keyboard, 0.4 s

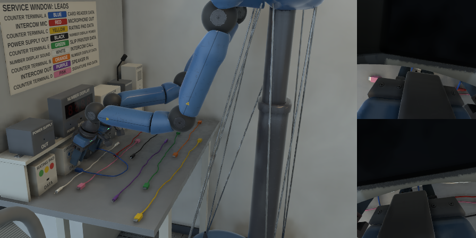R -348 604 1413, -40 91 12, 29 0 96, 29. L -388 605 1281, -41 91 12, 28 0 96, 29. Base. Camera 655, 0 32 95, 100 -1 0

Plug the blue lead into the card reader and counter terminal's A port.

L> d7 f17 s5 e6
